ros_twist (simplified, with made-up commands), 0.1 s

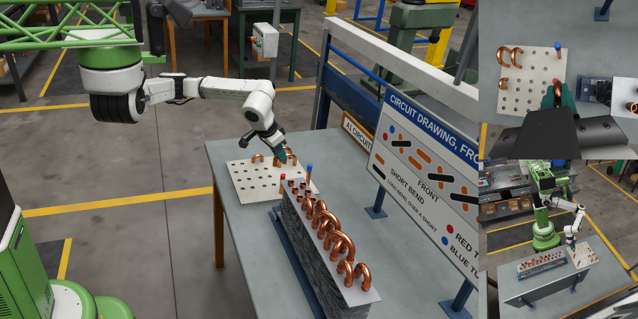R 811 110 181, 45 12 -88, 26 -97 0, 15. Base. Camera 425 -890 856, 20 81 -55, 97 -22 2

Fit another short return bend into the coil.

twist: {linear: {x: 0.007, y: -0.221, z: 0.103}, angular: {x: 0.00, y: 0.00, z: 0.32}}
gripper: {position: 0.000}
cmd_vel: {linear: {x: 0.000, y: 0.000}, angular: {z: 0.00}}
